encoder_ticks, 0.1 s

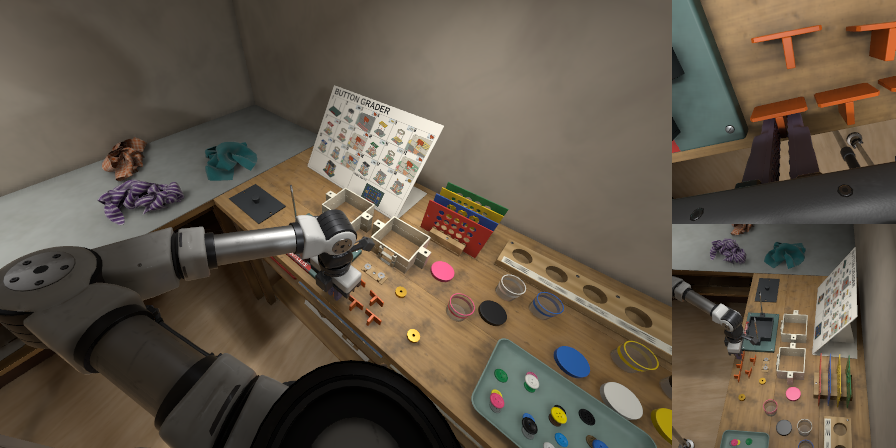R joints -80 97 101 139 93 77 -25, 551 67 18, 0 0 -100, -55 -83 0, 9. Torso joints 602. Base. Head 10 47. Camera 248 13 593, 67 11 -73, 17 -99 0
1136,3154,3194,3625,3109,2929,1768,9,602,0,0,2048,2158,2584

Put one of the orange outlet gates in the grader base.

1136,3154,3194,3625,3109,2929,1768,0,602,0,0,2048,2160,2583
